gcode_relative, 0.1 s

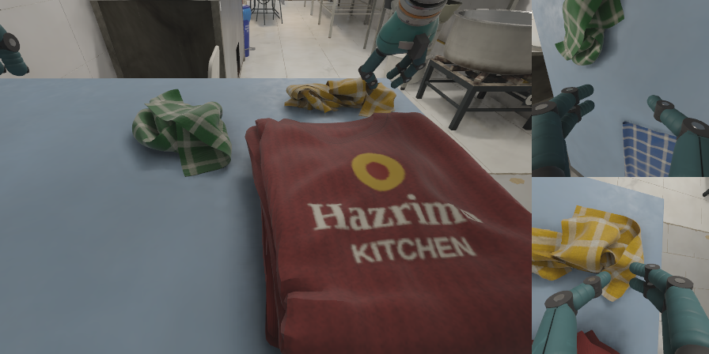R 712 -235 869, 51 -11 -85, 15 -97 21, 24, tips 0 -21 145, 12 20 147, -12 19 147. L 416 254 959, 47 -1 -88, -88 1 -47, 69, tips 0 44 146, 12 -42 147, -12 -42 146. Base. Head 0 40. Camera 193 0 1055, 76 0 -64, 0 -100 0

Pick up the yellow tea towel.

T1 G91 G1 X0.7 Y-1.3 Z1.1 A0.3 B-0.8 C-0.6 S28.6
T2 G91 G1 X0.0 Y0.0 Z0.0 A0.0 B0.0 C0.0 S69.6
